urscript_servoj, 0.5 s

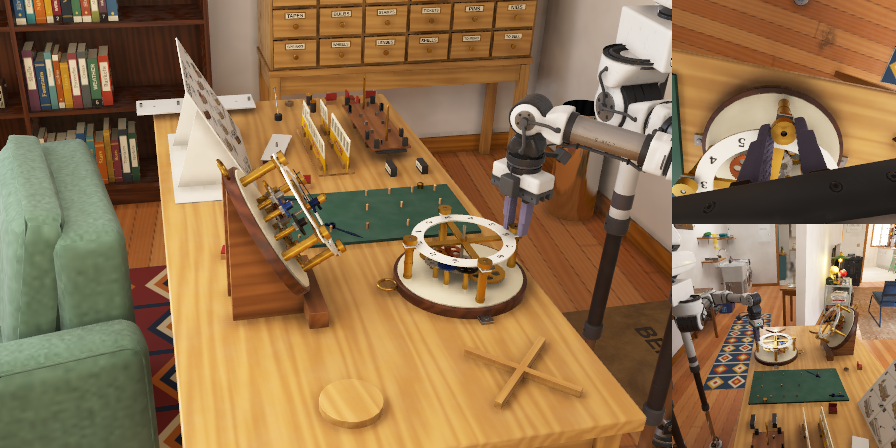R joints -100 91 81 138 83 96 113, 512 167 111, 0 0 -100, -48 88 0, 24. Torso joints 605. Base. Camera 1061 1468 848, -14 -87 -48, -99 14 2
servoj([-1.7525, 1.5807, 1.4108, 2.4137, 1.4477, 1.6711, 1.9776])
rq_move(199)
set_torso([0.605])
set_base([0.000, 0.000, 0.0000])

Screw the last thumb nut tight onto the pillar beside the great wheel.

servoj([-1.7487, 1.5426, 1.3987, 2.4177, 1.4628, 1.7063, 2.7853])
rq_move(164)
set_base([0.000, 0.000, -0.0001])
